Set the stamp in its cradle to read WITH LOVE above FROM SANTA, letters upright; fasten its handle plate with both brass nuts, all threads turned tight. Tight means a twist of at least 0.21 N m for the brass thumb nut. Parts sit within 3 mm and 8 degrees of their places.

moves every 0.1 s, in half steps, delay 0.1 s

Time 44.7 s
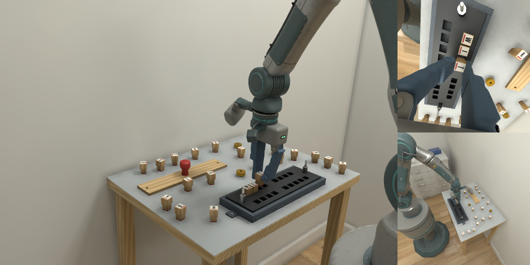C520 R541614473499600502433497575019e571476419

R499504496
R500504497
R500506497
R499508498
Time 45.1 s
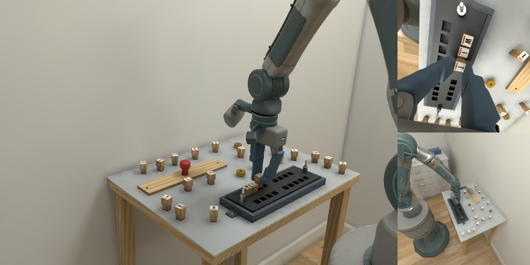C520 R540615473499600502433497574019e571476420

R500508497
R500508497
R502506499
hold
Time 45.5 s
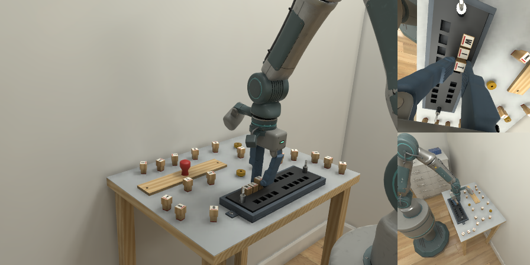C520 R540617472499600502433498574019e570477421

hold
R500496497
hold
hold
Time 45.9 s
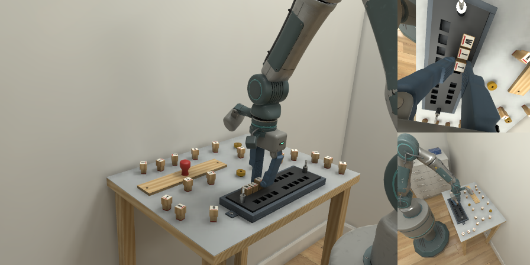C520 R540618473499600502433497574019e570477422

hold
R499496498
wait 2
R500498497
hold
R500500497
R500506497
R500508497
hold
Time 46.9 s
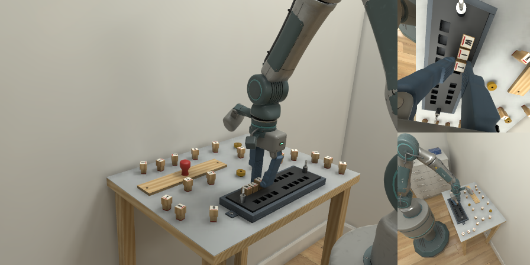C520 R540618472499600502433497574019e569477422

R500500497500500500510
R500498497500500500505
hold
hold
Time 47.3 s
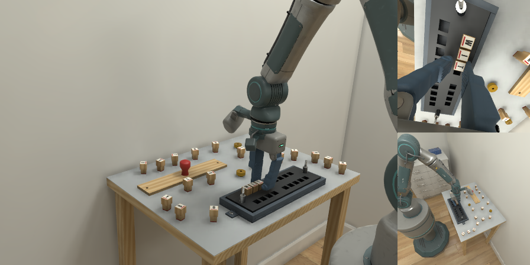C520 R540619472499600502433497574029e569478422

R502498499
hold
hold
R499494498
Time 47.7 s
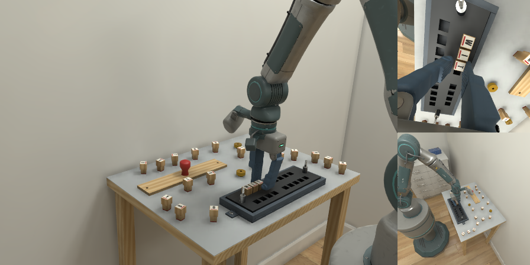C520 R540619472499600502433497574024e569478423

R499486498
R499472498
R507462502500492500505
R522456509500480500500
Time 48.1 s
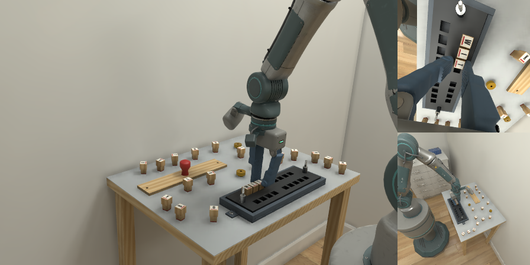C520 R540615473499600502433497574024e570477421

R550460520500458500500
R582468534500430500500
R607478543499408498500
R619486549499398498500
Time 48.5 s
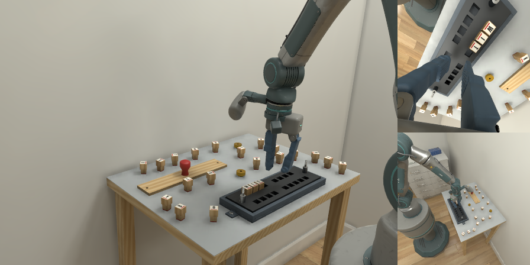C520 R552608478498600501410498544029e577474418

R621490550500396497500
R621494550500394497500
R621498550500394497500
R623500551502394496500
